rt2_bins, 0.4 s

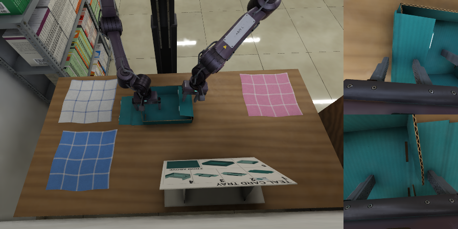R 461 -106 15, 0 0 -100, -2 -100 0, 110. L 466 109 83, 0 -18 -98, -2 -98 18, 49. Base. Camera 964 12 871, -47 0 -88, 5 100 -2

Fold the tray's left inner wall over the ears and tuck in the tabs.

0 128 128 128 128 128 128 0 128 124 118 131 128 128 153 128 128 128
